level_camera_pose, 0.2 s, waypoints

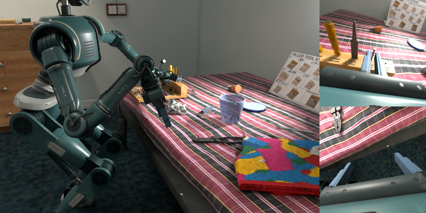R 17 397 963, 34 94 -1, 19 -8 -98, 110. L 124 464 1774, 90 29 31, 32 1 -95, 11. Base. Camera 575, 0 34 94, 100 0 0
R504599491534594499519492402110 L531616693590529531532501405011 B500500500

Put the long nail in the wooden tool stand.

L531616694590529531532501405015
